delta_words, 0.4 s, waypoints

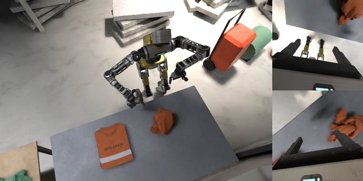R -40 1485 597, 36 92 -11, 93 -36 2, 110. L 297 1326 766, 0 100 0, -94 0 -35, 110. Base. Camera 2430, -3 89 45, 100 4 0

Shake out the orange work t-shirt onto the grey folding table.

R right 87 down 11 near 32 tipnear 2 ccw 6 tipleft 2 L right 0
